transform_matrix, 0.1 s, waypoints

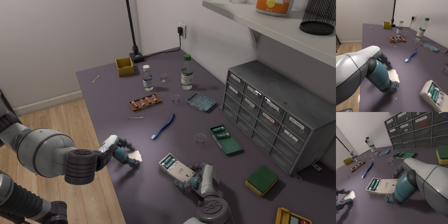R 591 -73 16, -39 68 -62, 87 50 0, 38, tips 23 18 153, 23 95 155, 9 56 78. L 432 76 19, 64 3 -77, 5 -100 0, 34, tips 22 -20 153, 22 -96 155, 8 -54 93. Camera 412 -498 703, 21 73 -65, 95 -31 -3
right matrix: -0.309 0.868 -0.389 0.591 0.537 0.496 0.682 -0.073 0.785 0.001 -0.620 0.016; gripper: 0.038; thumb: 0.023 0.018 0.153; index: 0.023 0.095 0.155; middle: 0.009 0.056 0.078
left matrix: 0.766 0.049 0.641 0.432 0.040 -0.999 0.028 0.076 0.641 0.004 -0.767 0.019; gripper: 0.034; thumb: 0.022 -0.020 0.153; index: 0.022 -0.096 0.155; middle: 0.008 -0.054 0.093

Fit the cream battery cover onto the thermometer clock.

right matrix: -0.301 0.872 -0.387 0.590 0.543 0.490 0.682 -0.073 0.784 -0.005 -0.621 0.013; gripper: 0.023; thumb: 0.025 0.053 0.145; index: 0.026 0.063 0.147
left matrix: 0.770 0.038 0.637 0.432 0.036 -0.999 0.016 0.076 0.637 0.011 -0.771 0.017; gripper: 0.027; thumb: 0.022 -0.027 0.153; index: 0.022 -0.089 0.155
